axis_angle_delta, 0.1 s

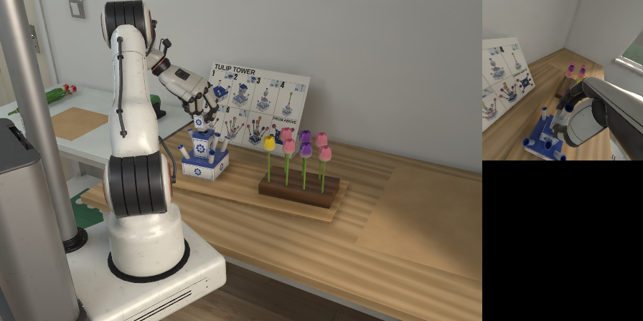R 512 490 221, 25 9 -96, 48 -88 4, 33, tips 21 39 176, 34 94 178, 9 94 178, -14 60 80, -31 59 73. Base. Camera -253 -751 850, 52 70 -49, 79 -61 -2

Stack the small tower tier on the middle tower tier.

position: 0.4 -0.1 -0.3; rotation: 0.77 0.63 -0.05 2.1; gripper: 1.9; thumb: 0.1 1.1 -0.2; index: -0.1 -0.5 -0.1; middle: 0.0 -0.6 -0.2; ring: 0.0 0.0 0.0; little: 0.1 0.0 0.0
base: 0.0 0.0 0.0
